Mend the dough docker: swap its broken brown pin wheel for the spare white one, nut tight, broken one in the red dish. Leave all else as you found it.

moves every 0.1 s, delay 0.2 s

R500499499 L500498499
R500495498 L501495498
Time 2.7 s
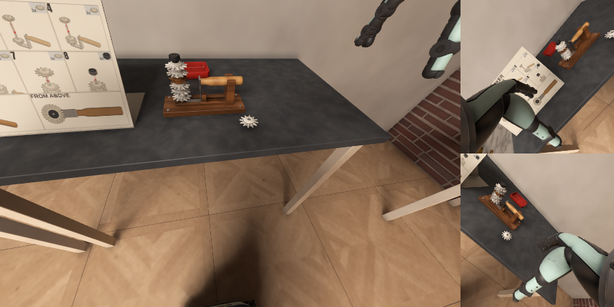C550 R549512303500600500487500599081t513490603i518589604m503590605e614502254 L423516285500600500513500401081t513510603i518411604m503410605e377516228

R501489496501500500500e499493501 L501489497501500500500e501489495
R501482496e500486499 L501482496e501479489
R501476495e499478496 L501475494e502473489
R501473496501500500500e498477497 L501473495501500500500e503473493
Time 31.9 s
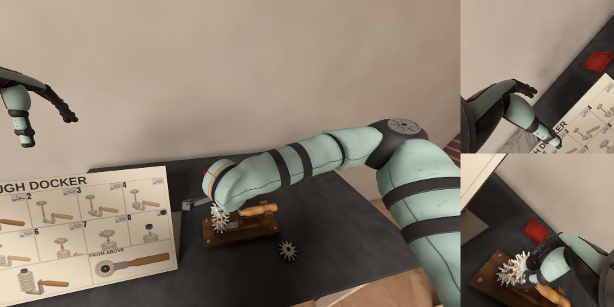C535 R495594321499600499513501599031t513518605i520561605m505561605e565530307 L418534316500600500514500401081t513510603i518411604m503410605e377524244

R501497499501518498500t500505500i500496500m500495500
R502498499501503499500t500504500i500496500m500495500
R502498499500490500500t500504499i500499500m500498499
R502499499500471500500t500509497i500498499m500496498
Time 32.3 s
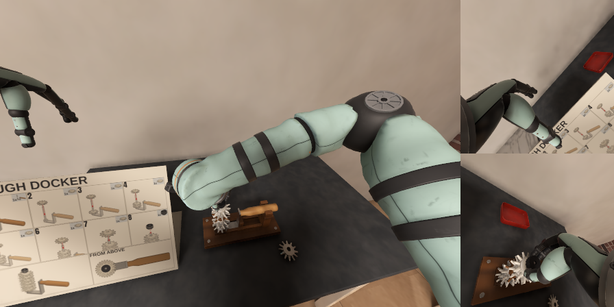C535 R496594322500600500545500589024t513521605i520557605m505557606e555523304 L418534316500600500514500401081t513510603i518411604m503410605e377524244

R501499499500455500500t500514496i499496498m500494497
R502499499500448500500
R502499499500447501500i499494499m500493498
R501498499500447501500
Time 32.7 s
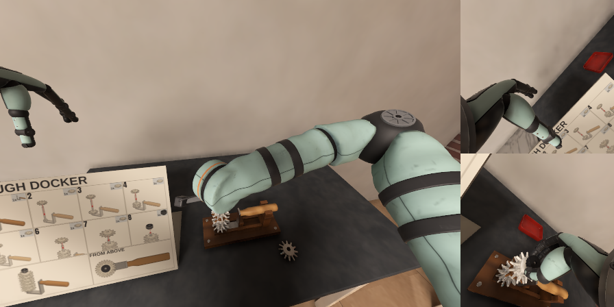C535 R495594322501600500486500599021t514523604i520557605m506557605e572534307 L418534316500600500514500401081t513510603i518411604m503410605e377524244

R501498499500446501500
R501498500500446501500
R501498500500446501500e518523494
R501498500500447501500
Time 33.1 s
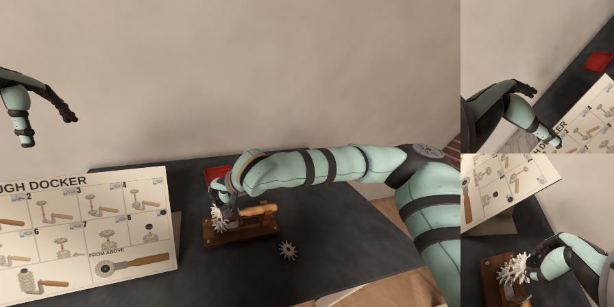C535 R495594321502600500418501557021t514523604i520556605m506557605e588546304 L418534316500600500514500401081t513510603i518411604m503410605e377524244

R501498500499447501500
R500498500499447501500
R500498500499446501500
R500498499499446501500
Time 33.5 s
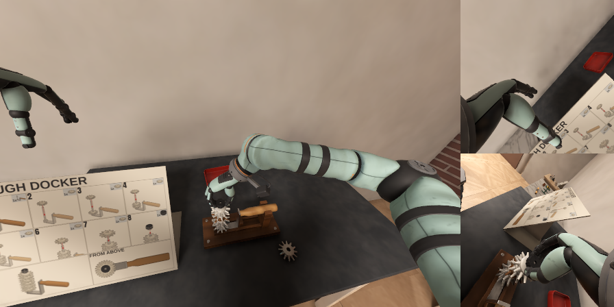C535 R496594322501600501402501480021t514523604i520556605m506557605e586555305 L418534316500600500514500401081t513510603i518411604m503410605e377524244

R499498498500449500500t499509498i500496499m500495498
R499498498500464500500t500503499i500499499m500498499
R500498499500481500500t500499500i500501500m500501500
R501498499500492500500t500499500i500502500m500502500
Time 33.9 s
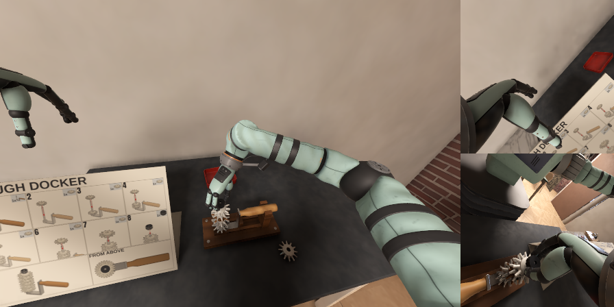C535 R496594322500600500439500421022t514522604i520556605m506557605e572558309 L418534316500600500514500401081t513510603i518411604m503410605e377524244

Rt499499500i500502500m500502500
Rt499498500i500503500m500503500
Rt499497500
R500498499500501500500t500498500
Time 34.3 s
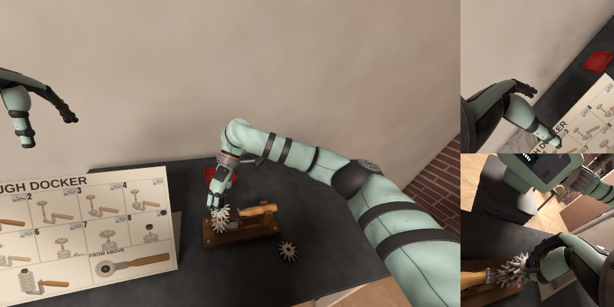C535 R496594322500600500445500417026t514520604i520559605m506559605e570557309 L418534316500600500514500401081t513510603i518411604m503410605e377524244

R500498498500505500500t500498500m500501500
R501498498500513500500t499499500
R502499498500530500500
R502499498500545500500
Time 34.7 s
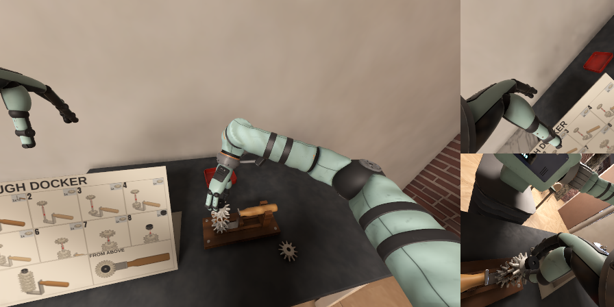C535 R495594322500600500436500423030t514518604i520561605m506561606e572558309 L418534316500600500514500401081t513510603i518411604m503410605e377524244

R502498499500551500500
R501499499500553500500
R500499499501553501500
R500498499501553501500
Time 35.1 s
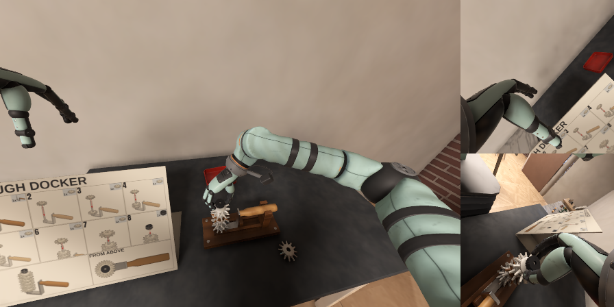C535 R495594322502600500401502487030t513518604i520561605m506561606e586555305 L418534316500600500514500401081t513510603i518411604m503410605e376524244

R500498498500553501500
R500498498500553501500
R500498499501553500500
R500498499501553500500
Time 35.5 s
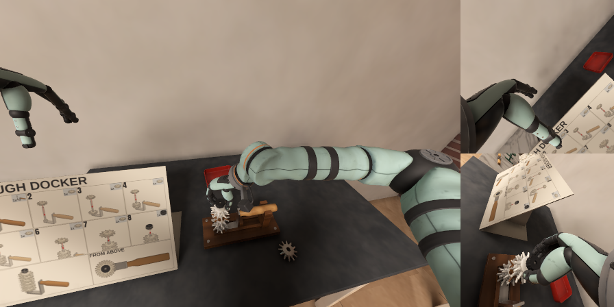C535 R495594322501600499423501563030t513518604i520561605m506561606e588544304 L418534316500600500514500401081t513510603i518411604m503410605e377524244

R500498499501554500500
R500498499501553499500
R501498500501553498500
R501498500501551498500t500503500i500498500m500497500
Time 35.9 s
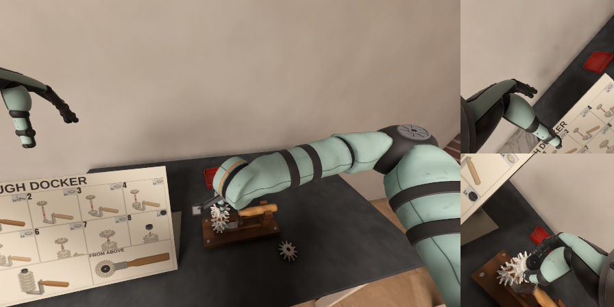C535 R495594321499600499493501600030t513518604i520561605m506561606e570532307 L418534316500600500514500401081t513510603i518411604m503410605e377524244

R501497499501536499500t500505500i500496500m500494500
R501497499501518499500
R502498499501503499500t500504500i500496500m500495500
R502498499500490499500t500502499i500499500m500498499
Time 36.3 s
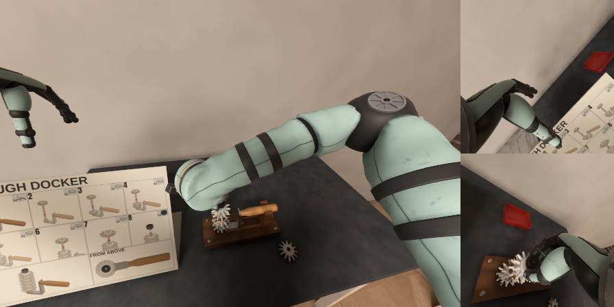C535 R496594322500600500546500589024t513521605i520558605m506558606e554522304 L418534316500600500514500401081t513510603i518411604m503410605e377524244

R501499499500471500500t501508498i500498499m499496498
R501499499500455501500t501513496i499496498m499494497
R502498499500448501500t500513497i499495499
R501498499500447500500i499494499m500493498
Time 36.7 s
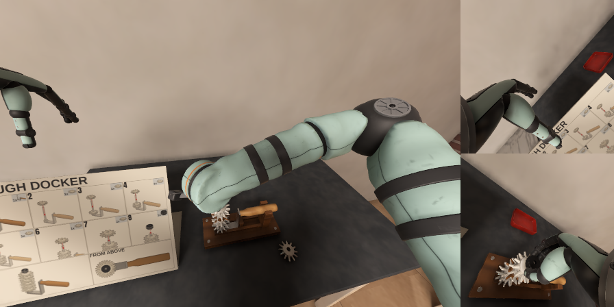C535 R495594322500600499507500600022t514523604i520557605m505557605e566529306 L418534316500600500514500401081t513510603i518411604m503410605e377524244

R501498499500447500500
R501498499500446501500
R501499499500447502500
R501499500499447501500
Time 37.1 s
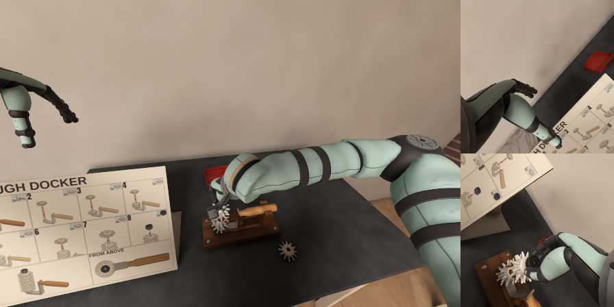C535 R495594321502600500432501573021t514523604i520557605m505556605e585543304 L418534316500600500514500401081t513510603i518411604m503410605e377524244

R500498500499447501500e504523500
R500498500499447501500
R500498500499447501500
R500498499499446501500
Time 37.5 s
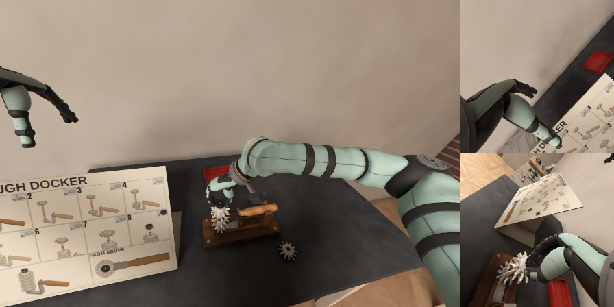C535 R496594322502600501400502501021t514523604i520557605m505556605e588552304 L418534316500600500514500401081t513510603i518411604m503410605e377524244

R500498498499446501500
R499498498499450500500t499509498i499496499m500495498
R499498498499464500500t499503499i500499499m500498499
R499498498499481500500t500499500i500501500m500501500
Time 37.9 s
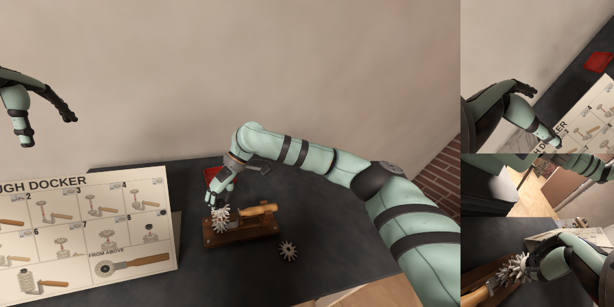C535 R496594321500600501430501429021t514523604i520557605m505556605e575557308 L418534316500600500514500401081t513510603i518411604m503410605e377524244

R500498498500497500500t500499500i500502500m500502500
R501498498500510500500t500499500i500502500m500503500
R501498499500529499500t500498500i500503500m500503500
R501498499500545499500t500498500m500503500
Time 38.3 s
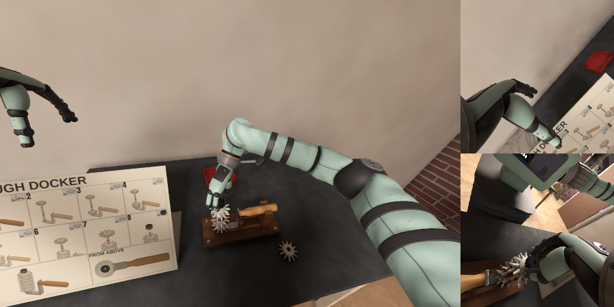C535 R495594321500600500437500423025t514521605i520558605m505558605e572557309 L418534316500600500514500401081t513510603i518411604m503410605e377524244

R502499499500552500500t500498500i500501500
R502499499501553501500
R501498499501553501500t499499500m500501500
R500498498500553501500t499499500
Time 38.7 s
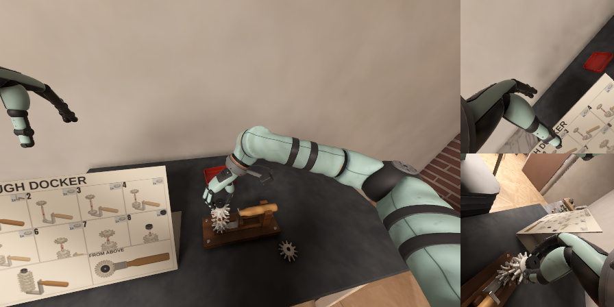C535 R496594322502600501401502487029t514519605i520560605m505561605e587554304 L418534316500600500514500401081t513510603i518411604m503410605e377524244

R500499498500553501500i500501501m501500500
R500499498500553501500
R500498499501553500500
R500498499501554500500
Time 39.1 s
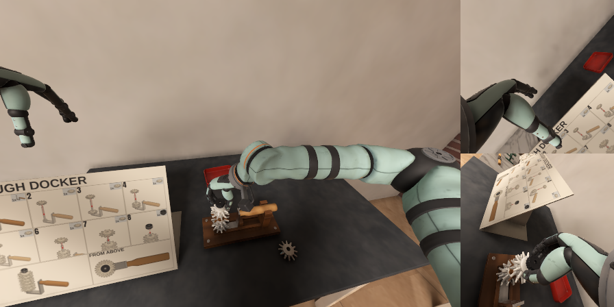C535 R496594321501600499422501563031t513518605i520561606m505561605e588544304 L418534316500600500514500401081t513510603i518411604m503410605e377524244

R500498499501554500500
R500498500501553499500
R500498500501553498500
R501497499501551498500t500503500i500495500m500497500
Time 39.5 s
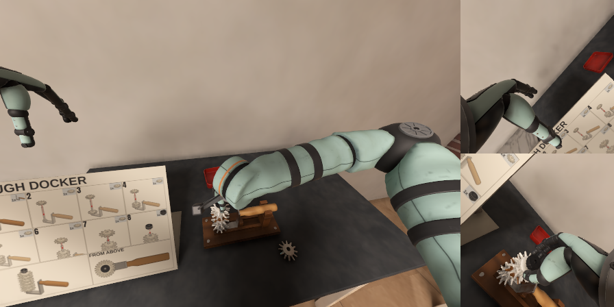C535 R495594321499600499493501600031t513518605i520561606m506561605e570531306 L418534316500600500514500401081t513510603i518411604m503410605e377524244

R501497499502536499500t500505500i500493500m500494500
R501497500501518499500
R502498499500503499500t500501499i500497499m500499499
R502498499500490500500t500505499i500497499m500498499
